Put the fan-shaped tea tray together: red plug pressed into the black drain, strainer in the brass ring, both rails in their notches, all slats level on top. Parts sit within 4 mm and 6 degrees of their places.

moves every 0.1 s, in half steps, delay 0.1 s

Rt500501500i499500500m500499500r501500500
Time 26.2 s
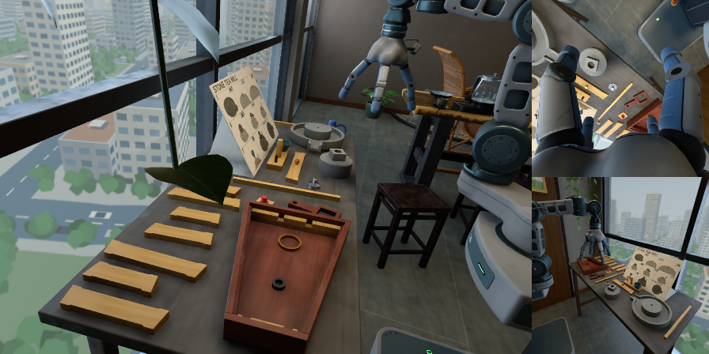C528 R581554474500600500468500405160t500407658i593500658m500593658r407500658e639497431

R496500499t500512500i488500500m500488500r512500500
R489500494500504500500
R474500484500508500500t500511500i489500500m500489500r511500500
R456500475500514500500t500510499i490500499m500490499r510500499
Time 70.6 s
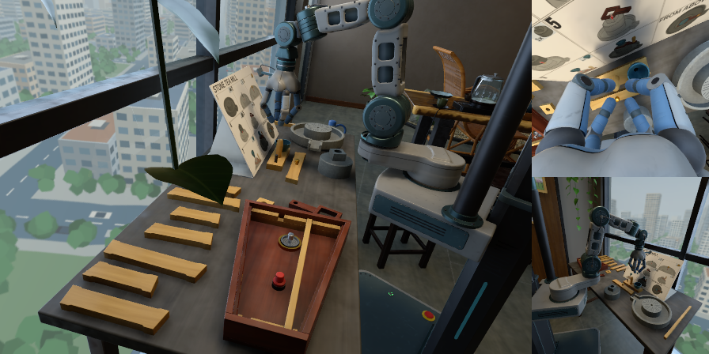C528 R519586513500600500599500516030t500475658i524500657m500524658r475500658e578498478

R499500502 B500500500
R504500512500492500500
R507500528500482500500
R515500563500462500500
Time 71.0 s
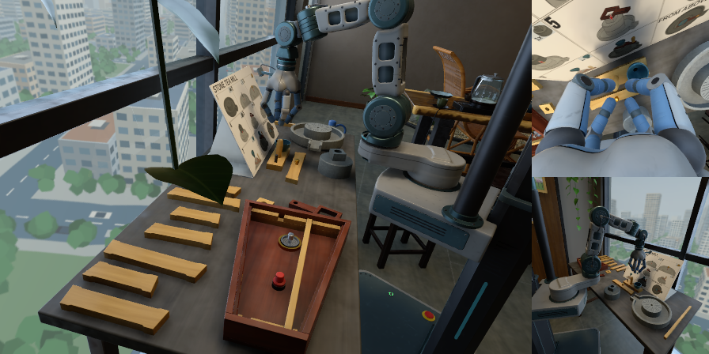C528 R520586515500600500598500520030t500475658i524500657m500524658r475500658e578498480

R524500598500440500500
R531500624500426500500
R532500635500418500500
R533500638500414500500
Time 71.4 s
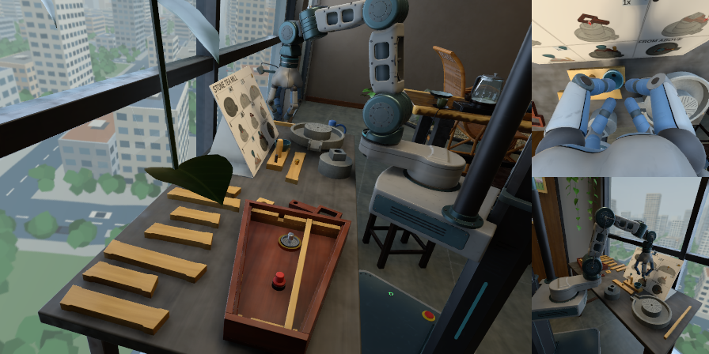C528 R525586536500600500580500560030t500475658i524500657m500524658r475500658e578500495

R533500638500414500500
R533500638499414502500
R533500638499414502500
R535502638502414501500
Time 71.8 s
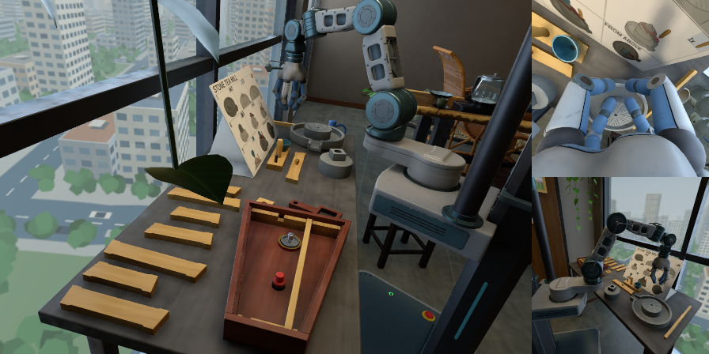C528 R531586566500600499529501596030t500475658i524500657m500524658r475500658e578507516

R532502635502416501500
R530504628502420501500
R527512618502426501500
R520534592502442501500
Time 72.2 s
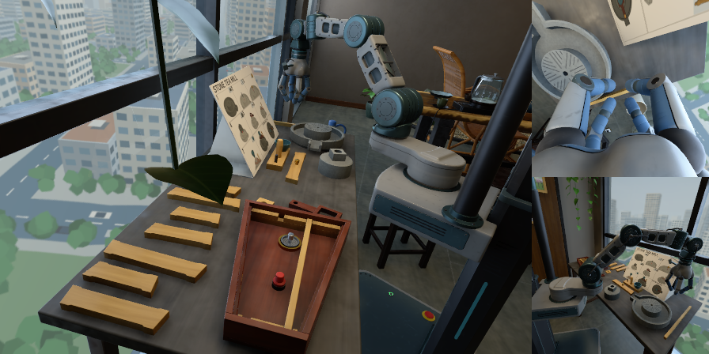C528 R538587594500600499469501595030t500475658i524500657m500524658r475500658e578522537

R514558562502460501500
R505572532502478501500
R500574511
R497564501
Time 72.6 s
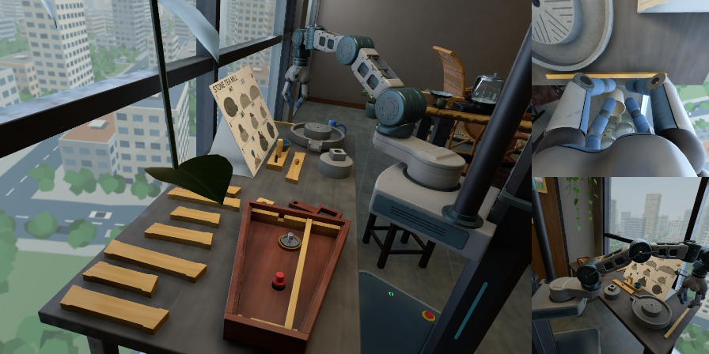C528 R541599605500600500446501584030t500475658i524500657m500524658r475500658e578532544

R498550499
R500532500
R500516500
hold
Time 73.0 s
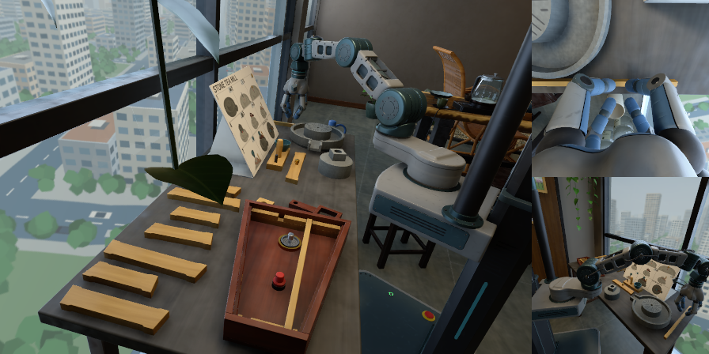C528 R541609606500600500446500584030t500475658i524500657m500524658r475500658e578533545

R500502500
hold
R500500500
hold
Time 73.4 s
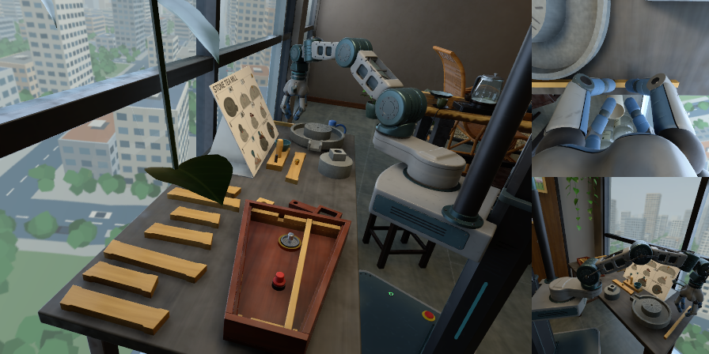C528 R541609606500600500446500584030t500475658i524500657m500524658r475500658e578533545

hold
R498510499
R498522499
R498534499
R500536500
R500532500
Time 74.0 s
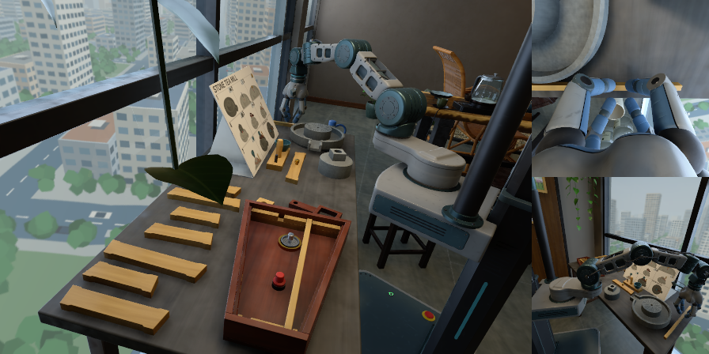C528 R540615605500600500446500584030t500475658i524500657m500524658r475500658e577535545

R500522500
hold
hold
R500500500
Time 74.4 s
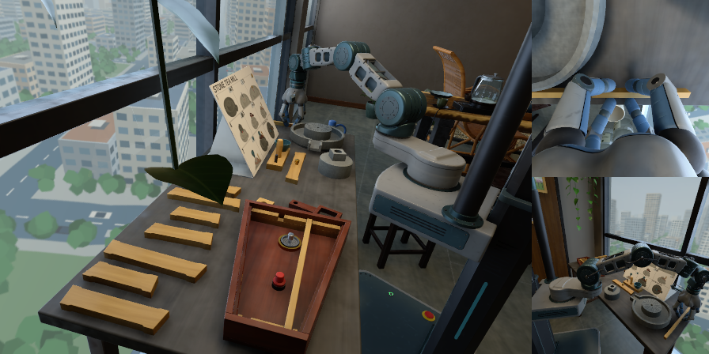C528 R540618605500600500446500584030t500475658i524500657m500524658r475500658e577535546

Rt500506500i496500500m500495500r506500500
hold
Rt500506500i496500500m500495500r506500500
Rt500501500i496500501m500495500
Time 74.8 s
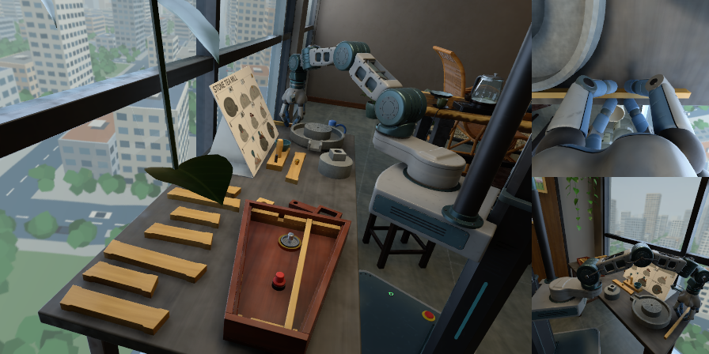C528 R540619605500600500446500584022t500480658i521500657m500521658r480500658e577536546

Ri495500500m500500499r501500499
Rt500504498i497500498m500496498r505500497
Rt500509496i492500495m500491495r511500494
Rt500512495i487500493m500485493r517500492
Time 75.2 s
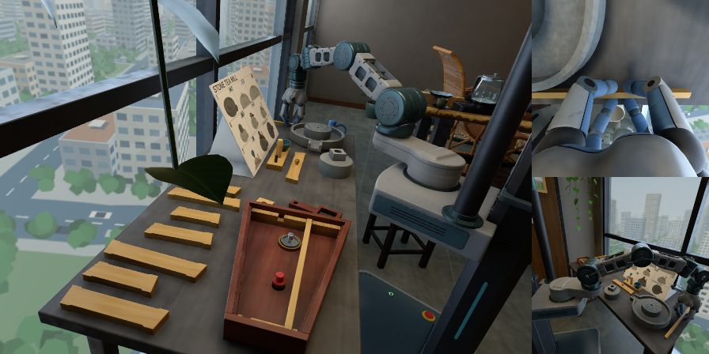C528 R540619605500600500446500584019t500481658i519500657m500520657r481500657e577536546

Rt500511495i486500493m500484492r517500492
Rm500485493
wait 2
R500476500
R500450500
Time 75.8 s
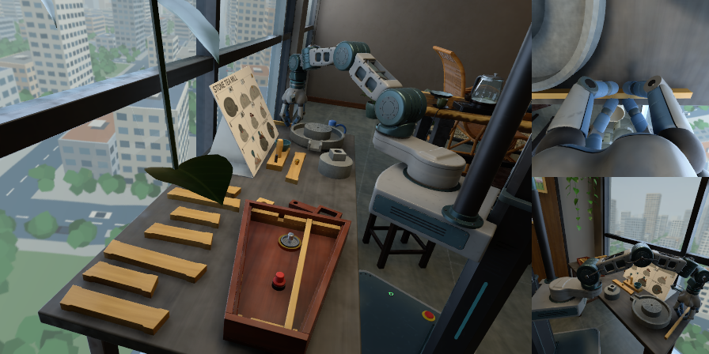C528 R540615606500600500446500584017t500482657i518500657m500518657r482500657e577535545

R500418500
R504400495
R515392476500494500500
R529402451500488500500
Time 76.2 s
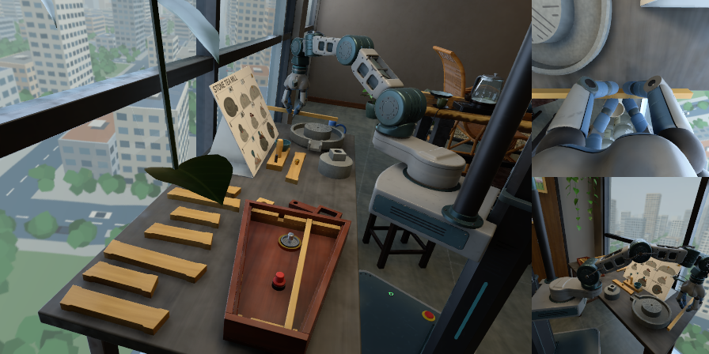C528 R542598604500600501445499584017t500482657i518500657m500518657r482500657e579527542

R537432422498482499500
R541464400498478499500
R536484383498474499500
R527494367498472499500
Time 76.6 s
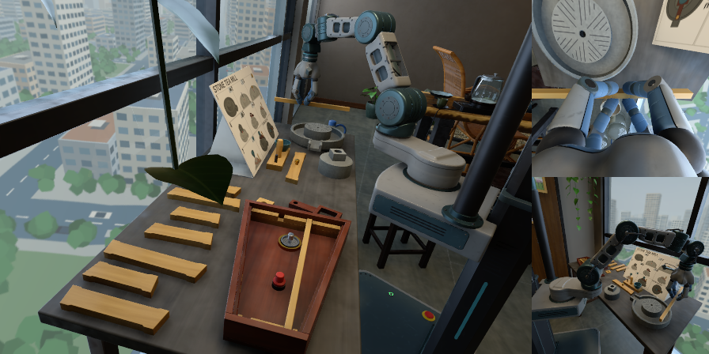C528 R550588584499600501433499574017t500482657i518500657m500518657r482500657e589507525

R511500359498470499500
R496502360499468497500e535462410
R482500362499468497500
R475500363498468499500
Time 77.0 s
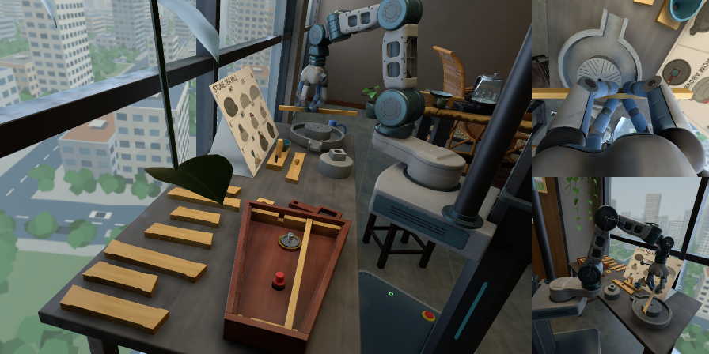C528 R550587555500600501418499557017t500482657i518500657m500518657r482500657e597498505

R467500362496470499500
R460502364496470499500
R457502365498470499500
R457500365498470499500
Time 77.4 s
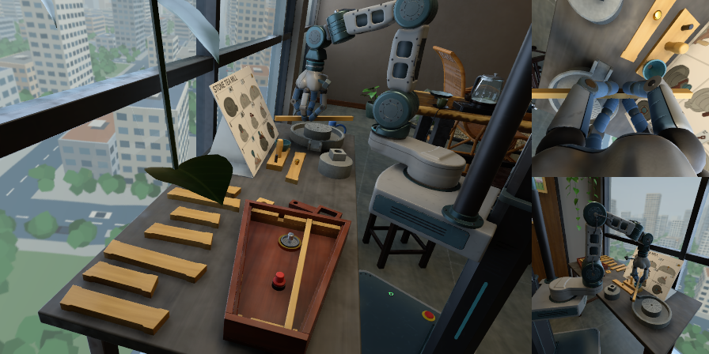C528 R541588523499600501406499535017t500482657i518500657m500518657r482500657e600496491

R457500367498470499500
R455500367498472499500
R457500367498472499500
R459500366498472499500
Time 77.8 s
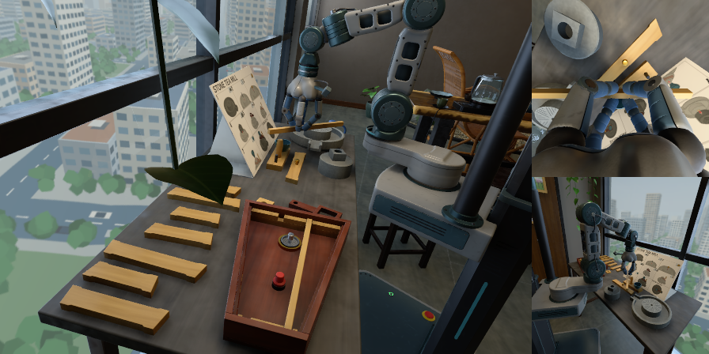C528 R533588498500600500402500518017t500482657i518500657m500518657r482500657e599496483

R461500369498472499500
R463500367500474500500
R466500366500474500500
R468498367497474501500i487499493m499487493r515499493
